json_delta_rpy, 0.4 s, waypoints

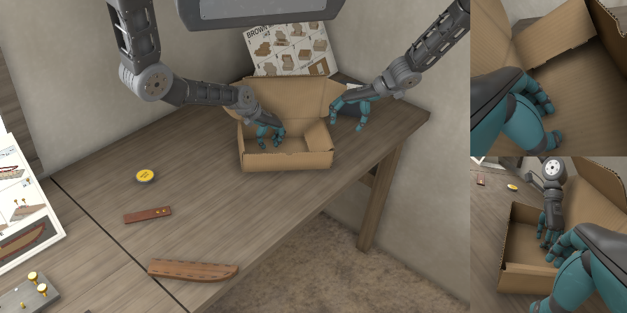R 132 -338 134, -9 21 -97, 51 85 13, 62, tips 15 8 124, 21 85 125, 4 85 125, -13 86 121. L 221 -129 16, 1 0 -100, -14 99 0, 29, tips 16 -27 123, 21 -68 124, 4 -74 124, -11 -74 121. Base. Camera -913 240 966, 74 -17 -65, -21 -98 1

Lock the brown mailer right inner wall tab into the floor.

{"right": {"position": {"x": 11.2, "y": 45.5, "z": -20.3}, "rotation": {"roll": -8.4, "pitch": -3.9, "yaw": 15.8}, "thumb": {"thumb_x": 0.1, "thumb_y": 0.1, "thumb_z": 0.0}, "index": {"index_x": 0.0, "index_y": 0.2, "index_z": 0.0}, "middle": {"middle_x": 0.0, "middle_y": 0.2, "middle_z": 0.0}, "ring": {"ring_x": 0.0, "ring_y": 0.5, "ring_z": 0.0}}, "left": {"position": {"x": 0.7, "y": 3.7, "z": -5.9}, "rotation": {"roll": 0.3, "pitch": 0.0, "yaw": 0.1}, "grip": 0.41, "thumb": {"thumb_x": -0.8, "thumb_y": 6.4, "thumb_z": 1.0}, "index": {"index_x": -0.1, "index_y": -5.5, "index_z": 1.1}, "middle": {"middle_x": 0.0, "middle_y": -1.1, "middle_z": 0.4}, "ring": {"ring_x": -1.3, "ring_y": -2.5, "ring_z": 0.1}}, "base": {"forward": 0.2, "left": -0.2, "turn_left": 0.0}}
